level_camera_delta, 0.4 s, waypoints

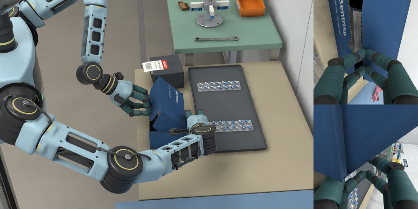R 83 1101 1270, -9 42 90, -4 -91 42, 0, tips 18 -4 131, 19 7 131, -19 5 131, -19 -6 130. L -67 1047 1275, 76 64 1, 64 -76 1, 0, tips 19 5 130, 19 -6 131, -19 -6 131, -19 5 130. Base. Camera 1961, -2 63 78, 100 3 0

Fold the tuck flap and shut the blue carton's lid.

R500500500500500500500t500510495i500484492m500484492r500514493 L507492500500500500501t500486493i500522487m500521488r500480488 B500500500
